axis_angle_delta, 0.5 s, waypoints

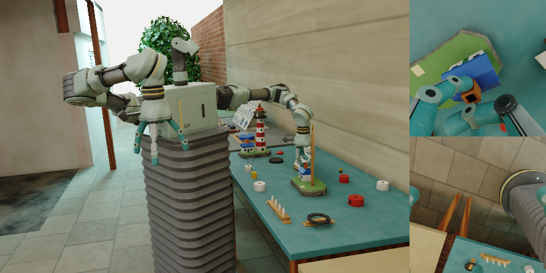R 473 -398 390, 0 0 -100, -78 63 0, 142, tips 0 -82 147, 71 41 147, -71 41 147. L 340 461 109, 1 3 -100, -83 56 1, 24, tips 0 -27 108, 13 -8 148, -15 -9 149. Base. Camera 1270 -850 643, -77 59 -23, 62 78 -7

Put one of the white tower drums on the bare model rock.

right position: 0.0 0.1 0.0; rotation: 0.99 -0.13 -0.02 0.1
left position: 0.0 0.0 0.0; rotation: -0.59 0.76 -0.29 0.1; gripper: 5.3; thumb: 0.0 0.0 0.0; index: 2.1 -1.1 0.0; middle: -2.0 -1.1 -0.1
base: 0.0 0.0 -0.1
